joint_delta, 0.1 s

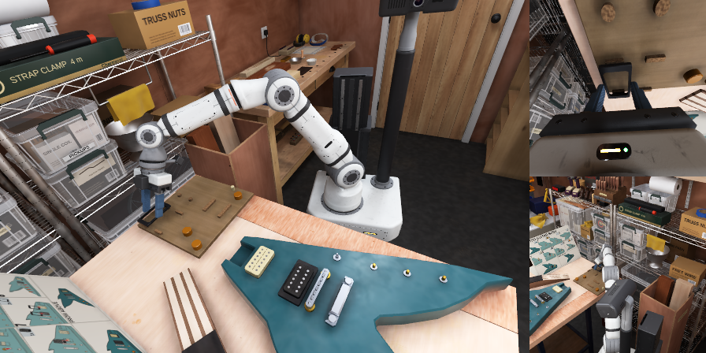R joints 58 27 76 22 60 -53, 468 -515 40, 44 -10 -89, 23 97 1, 47. Torso joints 336. Base. Camera 877 42 561, -72 -32 -61, -31 94 -13

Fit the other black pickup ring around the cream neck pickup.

R478466512489513529495
